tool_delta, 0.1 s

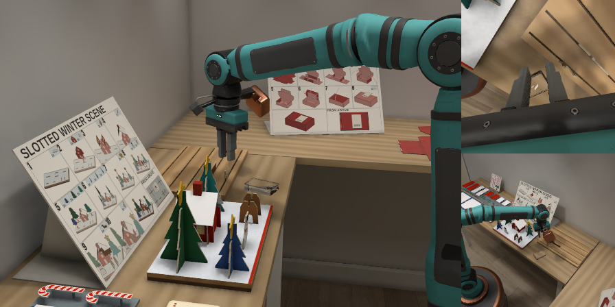R -10 434 1231, 0 100 0, -68 0 74, 22. Base. Camera 548, 0 33 94, 100 0 0

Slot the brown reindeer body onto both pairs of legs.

R486536502500500475500 B500500500
